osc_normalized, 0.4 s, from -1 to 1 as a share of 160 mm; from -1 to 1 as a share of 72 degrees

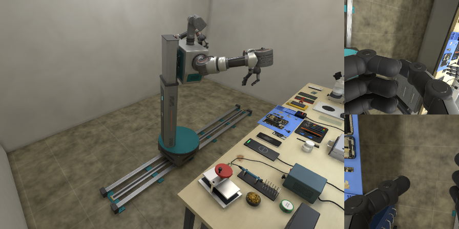R 505 -270 195, -11 -32 -94, -54 82 -21, 51, tips 0 1 139, 23 69 147, 0 69 147, -23 69 147. L 379 382 316, 39 -51 -77, 46 -61 64, 0, tips 0 1 145, 23 -11 108, 0 -11 108, -23 -11 108. Base. Camera -505 -1441 827, 23 80 -56, 96 -27 2

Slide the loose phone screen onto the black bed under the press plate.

[0.119, -0.565, -0.101, 0.000, 0.000, 0.000, 0.20, 0.000, 0.000, 0.000, 0.000, 0.000, 0.000, 0.000, 0.000, 0.000, 0.000, 0.000, 0.000, 0.000, 0.000, 0.000, 0.000, 0.000, 0.000, 1.00, 0.000, 0.000, 0.000, 0.000, 0.000, 0.000, 0.000, 0.000, 0.000, 0.000, 0.000, 0.000, 0.000, 0.000, 0.000]
